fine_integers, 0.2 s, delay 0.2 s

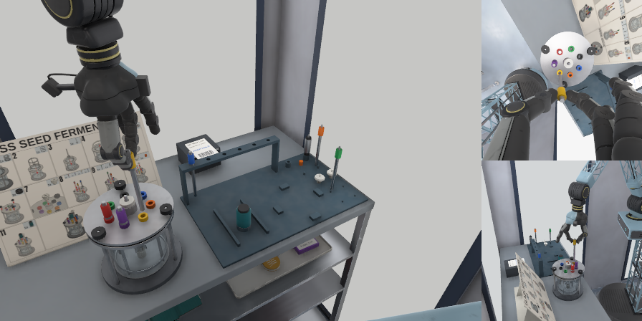R 542 417 346, 5 -1 -100, 99 -16 5, 12, tips 0 -19 175, 30 95 177, 0 16 178, -30 94 176. Camera 2 285 690, 81 -12 -58, -16 -99 -1
54160,41698,34633,23683,20067,462,1173,0,-1871,17542,3034,9470,17668,0,1632,17758,-3034,9431,17594

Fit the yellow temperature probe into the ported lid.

54264,41850,33596,23802,20031,593,0,0,-543,17057,3034,9460,17675,0,-458,16835,-3034,9442,17585
